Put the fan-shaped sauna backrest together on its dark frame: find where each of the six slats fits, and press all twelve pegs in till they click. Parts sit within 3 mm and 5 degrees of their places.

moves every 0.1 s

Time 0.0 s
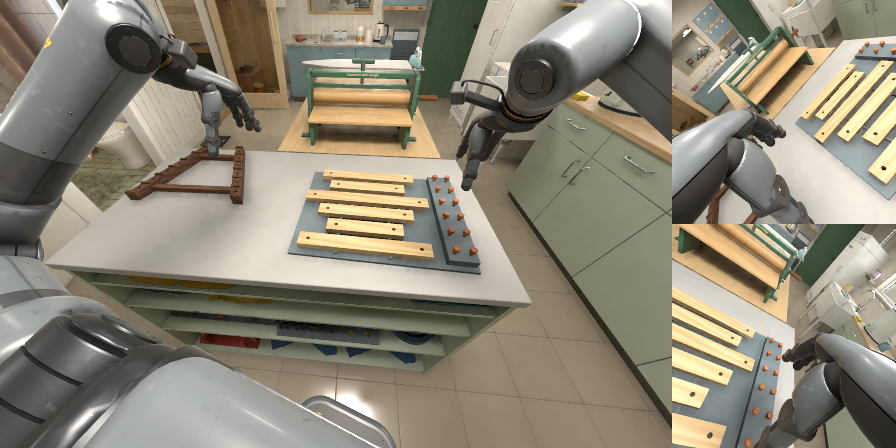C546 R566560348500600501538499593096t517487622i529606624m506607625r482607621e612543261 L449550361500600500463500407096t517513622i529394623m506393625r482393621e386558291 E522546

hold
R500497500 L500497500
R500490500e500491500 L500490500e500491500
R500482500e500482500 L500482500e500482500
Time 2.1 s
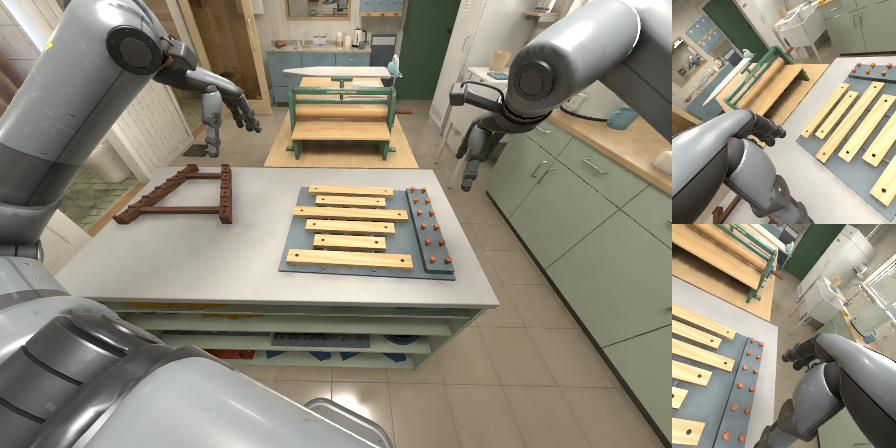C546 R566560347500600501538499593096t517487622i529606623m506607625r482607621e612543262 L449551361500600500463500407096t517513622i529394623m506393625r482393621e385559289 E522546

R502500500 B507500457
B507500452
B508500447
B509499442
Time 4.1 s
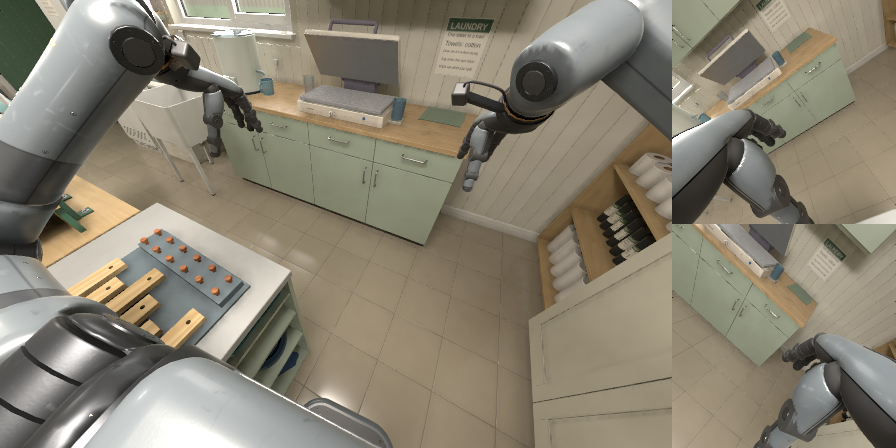C546 R567560347500600501538499593096t517487622i529606623m506607625r482607621e611543263 L450550361500600500463500407096t517513622i529394623m506393625r482393621e384558287 E522546

B511499430
B510499435
L499500500 B510499439
R499500500 B509499444
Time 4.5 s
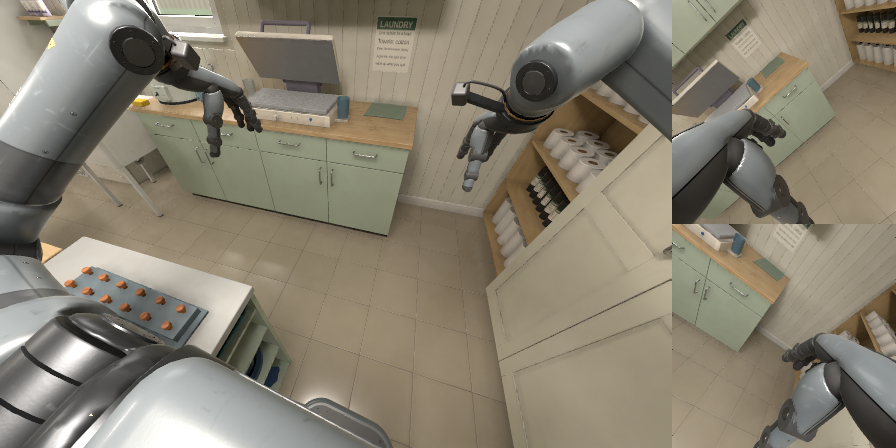C546 R567560347500600501538499593096t517487622i529606623m506607625r482607621e611543262 L449550361500600500463500407096t517513622i529394623m506393625r482393621e385558288 E522546

B508499449
B507499455
R499499499 L499499498 B506499461
B505499467
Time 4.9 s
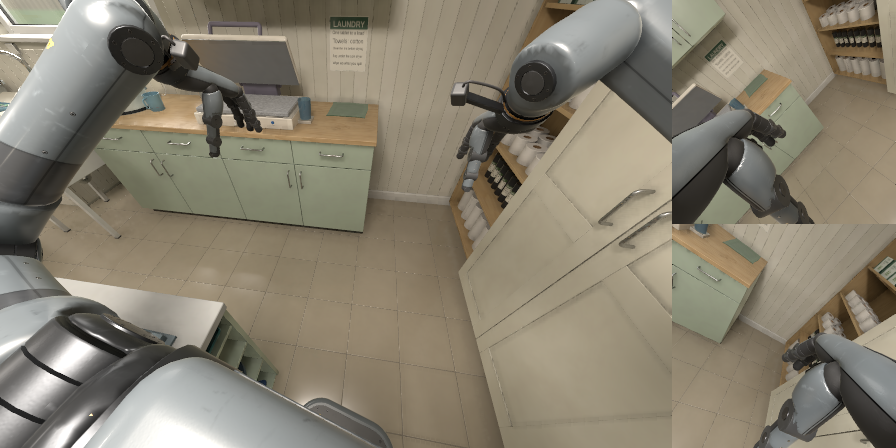C546 R567560347500600501538499593096t517487622i529606623m506607625r482607621e612543262 L449550361500600500463500407096t517513622i529394623m506393625r482393621e385558289 E522546

L499500499 B504499473
B503499480
R499500500 L499500500 B502499486
R498500500 L498500499 B501499493
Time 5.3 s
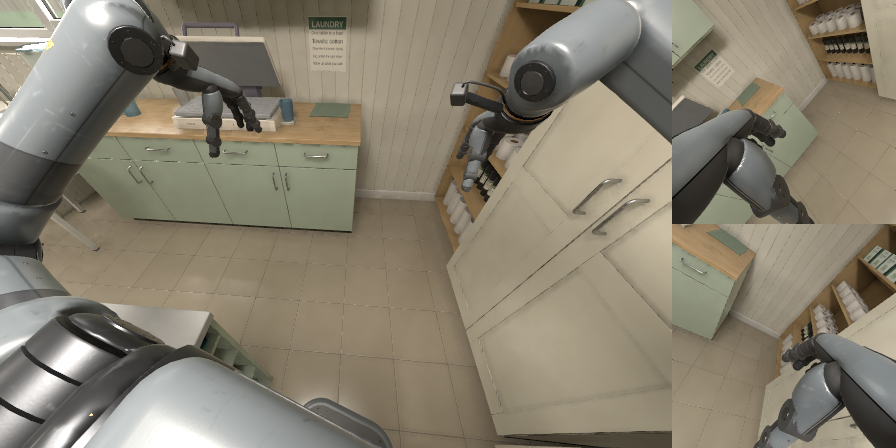C546 R566560347500600501538499593096t517487622i529606623m506607625r482607621e612543261 L449550361500600500463500407096t517513622i529394623m506393625r482393621e386558290 E522546

B499499498
R499499500 B493499503
B484499506
B475499508
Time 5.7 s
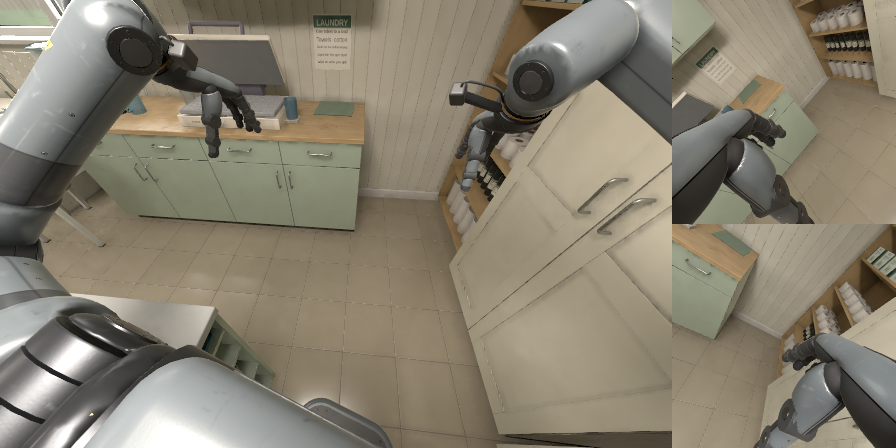C546 R566560347500600500538500593096t517487622i529606623m506607625r482607621e612543260 L449551360500600500463500407096t517513622i529394623m506393625r482393621e387558291 E522546

B467499507
B460499508
B453499511
B447499515
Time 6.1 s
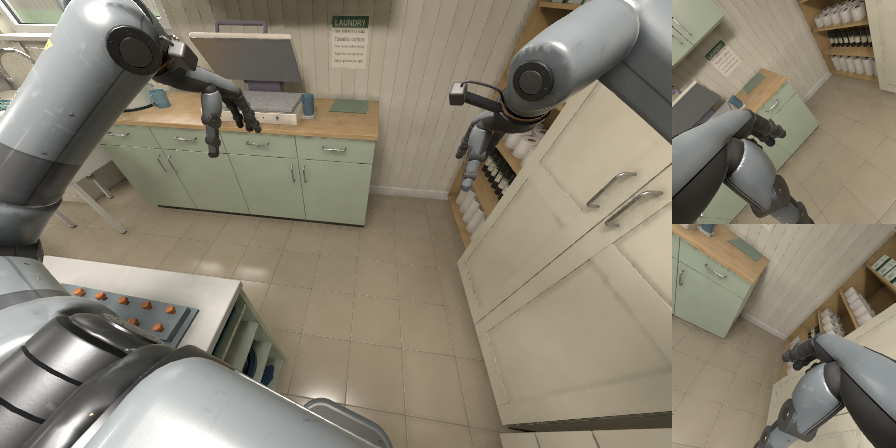C546 R566560348500600501538499593096t517487622i529606623m506607625r482607621e613543262 L449551361500600500463500407096t517513622i529394623m506393625r482393621e388558294 E522546

B442499517
B438499519
L499499498 B434499521
L499499498 B432499522
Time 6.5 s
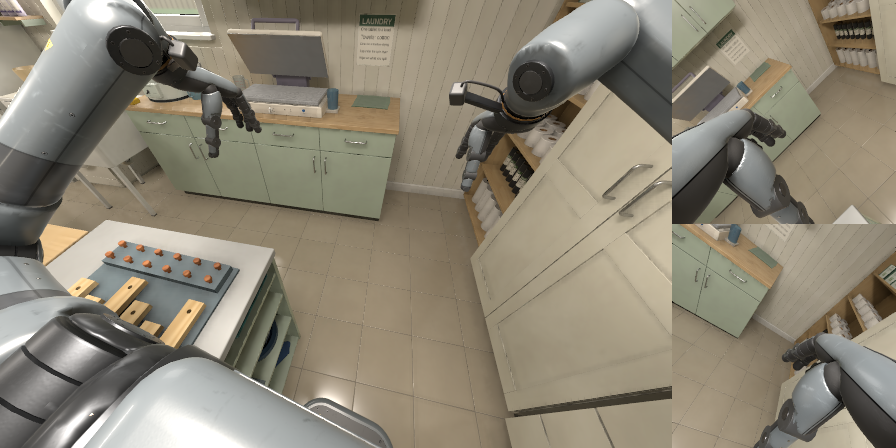C546 R566560348500600501538499593096t517487622i529606623m506607625r482607621e614543263 L449551361500600500463500407096t517513622i529394623m506393625r482393621e389559295 E522546

B431499523
B431499524
R500500500 B432499524
B434499523
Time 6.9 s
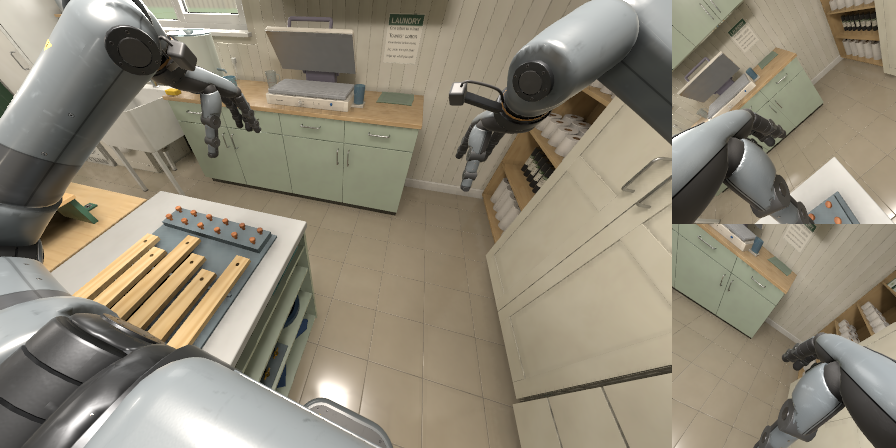C546 R566560348500600501538499593096t517487622i529606623m506607625r482607621e614543263 L449550361500600500463500407096t517513622i529394623m506393625r482393621e389559295 E522546

B437499522
B441499521
B446500520
B452500518
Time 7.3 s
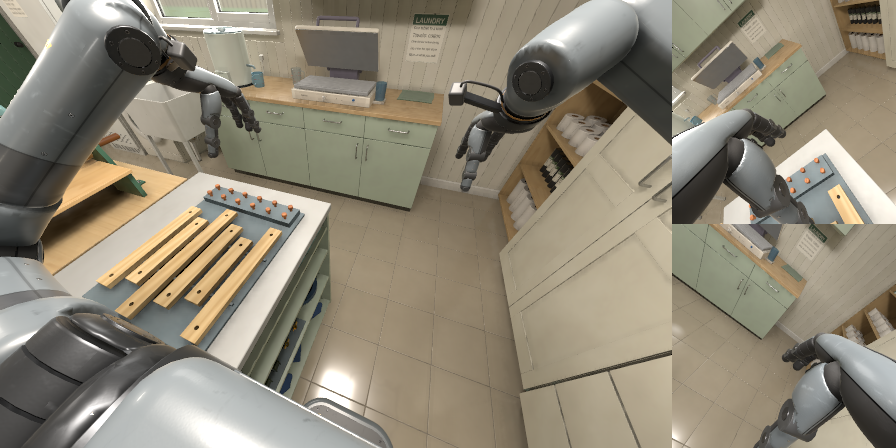C546 R566560348500600501538499593096t517487622i529606623m506607625r482607621e614543263 L449550361501600500463500407096t517513622i529394623m506393625r482393621e388559294 E522546

R502501502 L502500502 B458500516
R502501502 B465500514
B473500511
L502501502 B482500508
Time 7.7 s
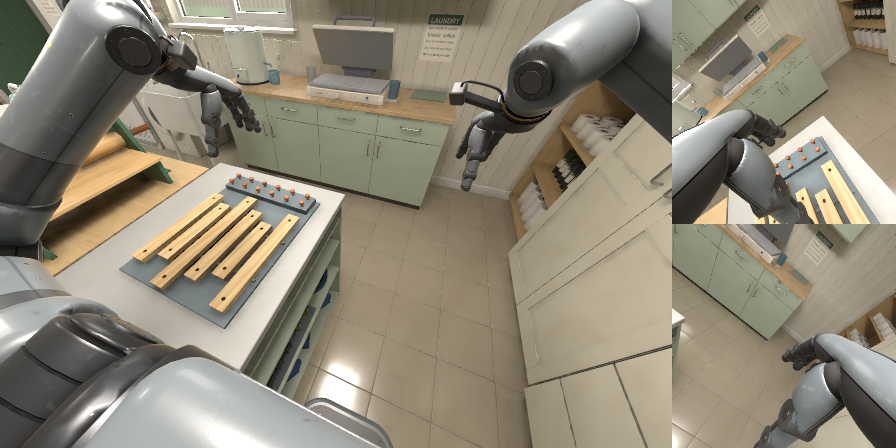C546 R566559348500600501538499593096t517487622i529606623m506607625r482607621e613543262 L449550361501600500463501407096t517513622i529394623m506393625r482393621e387559293 E522546

B490500504
hold
hold
hold
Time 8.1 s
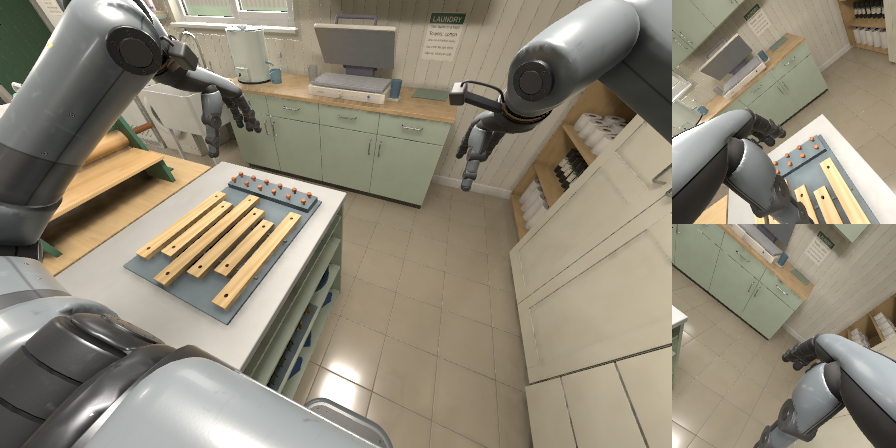C546 R566560348500600501538499593096t517487622i529606623m506607625r482607621e612543261 L449550361500600500463500407096t517513622i529394623m506393625r482393621e386559290 E522546

hold
hold
hold
hold
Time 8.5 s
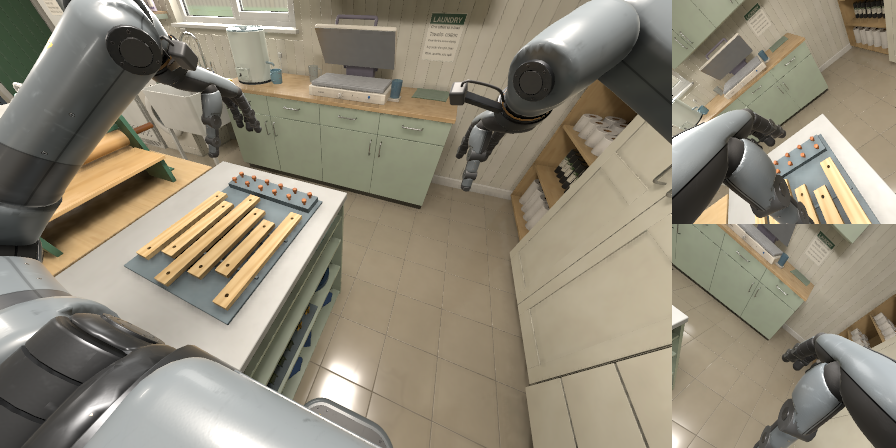C546 R566560348500600501538499593096t517487622i529606623m506607625r482607621e613543261 L449550361500600500463500407096t517513622i529394623m506393625r482393621e387559291 E522546

hold
hold
hold
E506500
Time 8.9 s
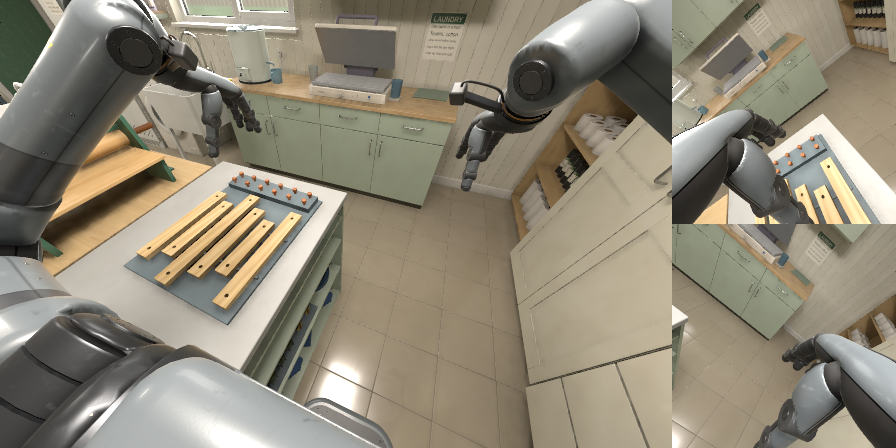C546 R566560348500600501538499593096t517487622i529606623m506607625r482607621e612543261 L449550361500600500463500407096t517513622i529394623m506393625r482393621e386558291 E522546

E526499
E557499
E591498
E618497
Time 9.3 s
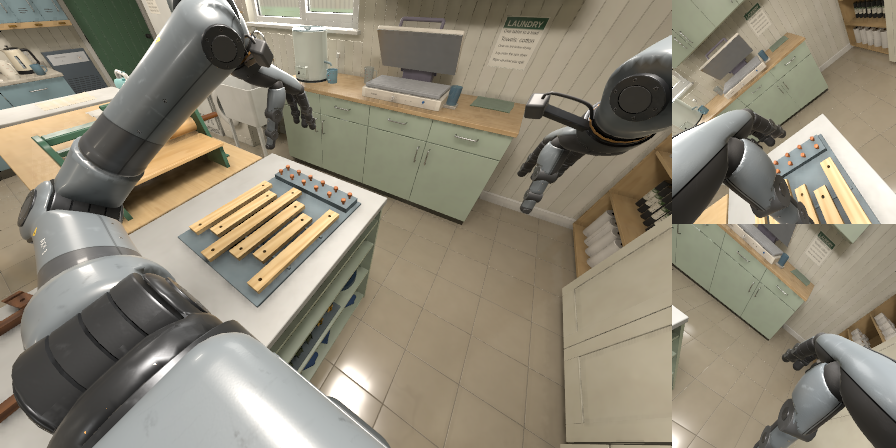C545 R595560326500600501561499580096t517487622i529606623m506607625r482607621e616543230 L485551369500600500440500420096t517513622i529394623m506393625r482393621e406559318 E537546

E636497
E640497
E632497
E610497
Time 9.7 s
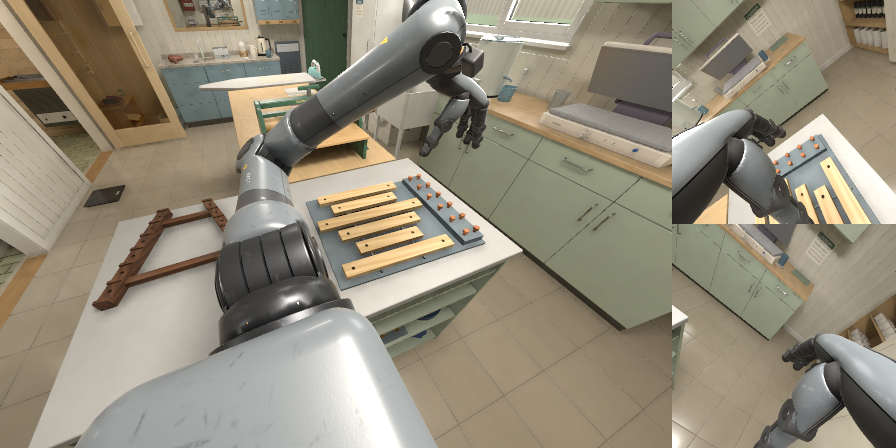C545 R632560256501600500595499532096t517487622i529606623m506607625r482607621e597543164 L566551353500600500405500468096t517513622i529394623m506393625r482393621e472559355 E571545

E579498
hold
hold
hold
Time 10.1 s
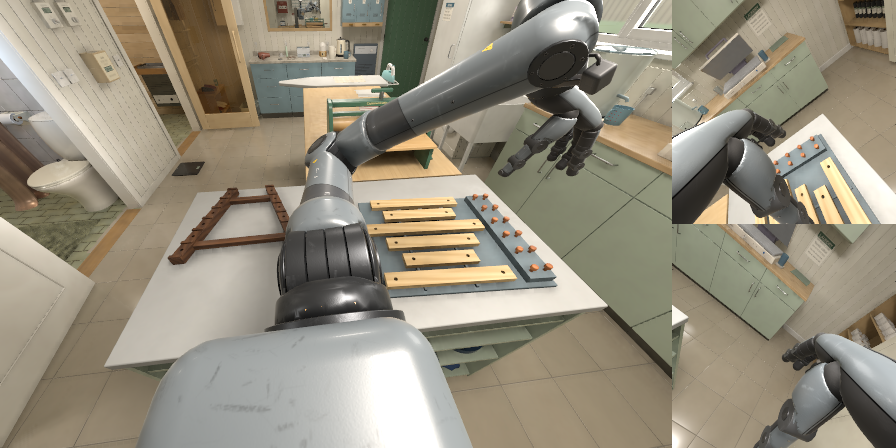C544 R635560228501600500599499512096t517487622i529606623m506607625r482607621e581543146 L590551337500600500401500488096t517513622i529394623m506393625r482393621e498559358 E583545

hold
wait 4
Lr500505501
Lr502527499
Lr505559479
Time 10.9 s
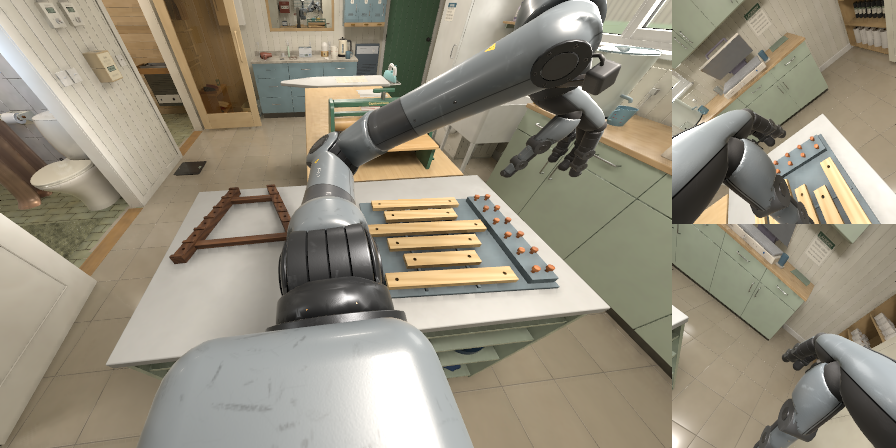C544 R635560227501600500599499511096t517487622i529606623m506607625r482607621e581543145 L590551336500600500401500488096t517513622i529394623m506393625r483401622e499559358 E583545

Lr504560453
Lr502537449
hold
Lr500500489
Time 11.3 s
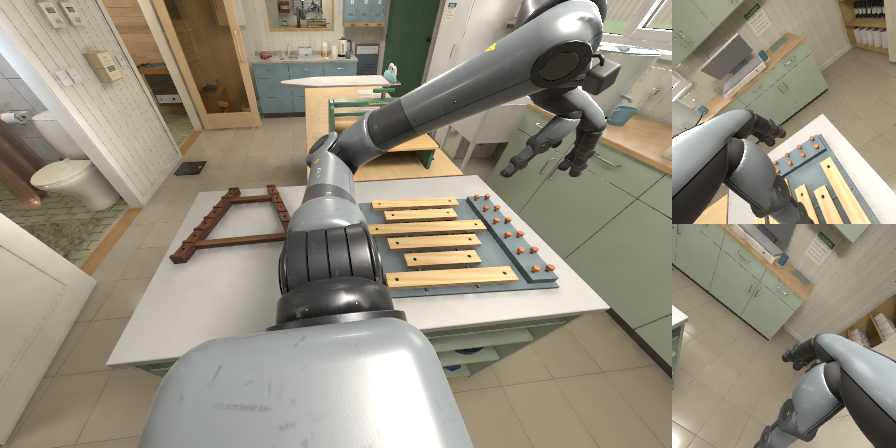C544 R635560227501600500599499511096t517487622i529606623m506607625r482607621e581543145 L590551336500600500401500488096t517513622i529394623m506393625r487460571e499559358 E583545

Lr500500496
L500504500t500496501i500504501m500504500
L500514501500498500500t500490502i499509501m500510500
L500527502500496500500t500489502i499511501m500512500
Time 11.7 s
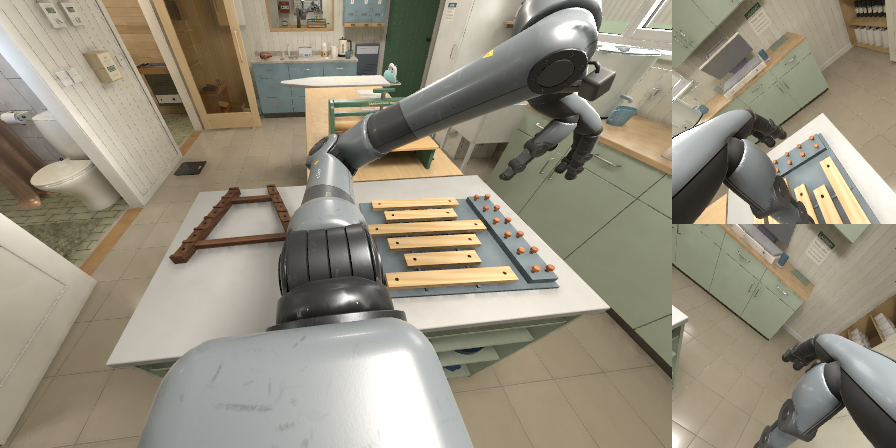C544 R635560227501600500599499511096t517487622i529606623m506607625r482607621e581543145 L590554337500600500401500487095t517509623i529399625m506397625r487460567e498561358 E583545

L501540503500494500500t500489501i499512500m500512500
L501549504500492500500t500489500i499512500m500512500
L501553504500491500500t500491500i499511500m500512500
L501554505500490500500t500490500i499512500m500512500
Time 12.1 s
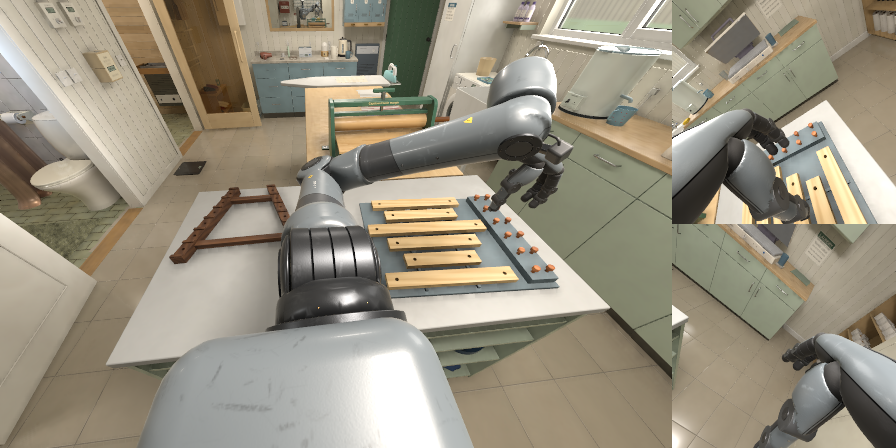C544 R635560227501600500599499511096t517487622i529606623m506607625r482607621e581543145 L591574338500600500403500476065t517495624i527414625m506413625r487460567e492572355 E583545

L501554505500490500500t500489500i500505500m500506500
L501554505500488500500i500505500m500505500
L500555506500486499500t500500499
L500553507500485499500t500490498i499509499m500509498r500500498e488509494
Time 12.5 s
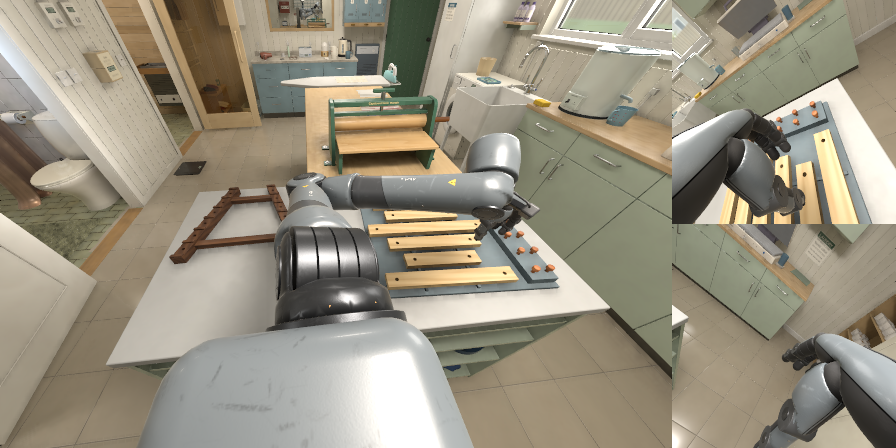C544 R635560227501600500599499511096t517487622i529606623m506607625r482607621e581543145 L591598341500600499409500458048t517485624i526421625m506420625r487460567e484579352 E583545

L500548508500483500500t500499500i500501500m500502500r500500499
L499542508500482500500t500490499i500505499m500504499r500500499
L499533507500482500500t500503501i500497500m500497501r500500501
L498523507501481500500
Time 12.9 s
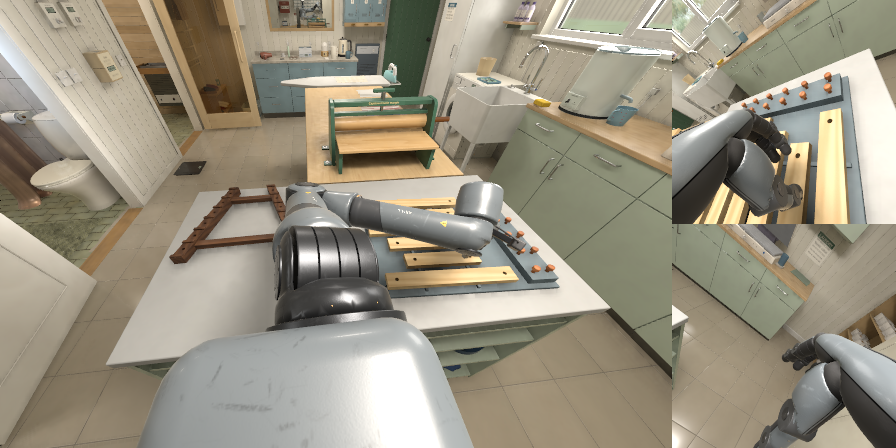C544 R635560227501600500599499511096t517487622i529606623m506607625r482607621e581543145 L590617344500600499423500436038t517480623i526426624m506425624r487460566e483583350 E583545

L498514508501481500500
L497508507500482500500t500502500
L496503506500482500500
L495501506500482500500
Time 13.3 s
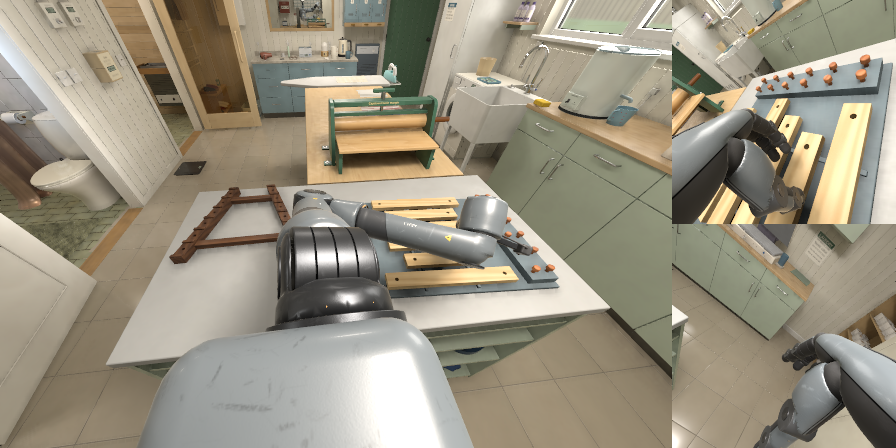C544 R635560227501600500599499511096t517487622i529606623m506607625r482607621e581543145 L589622348500600500445500417045t517484624i526423624m506422625r487460567e487587349 E583545

L495500506500482500500
L495500506500481501500
L495501505500481501500
L494502505500482500500e509505498
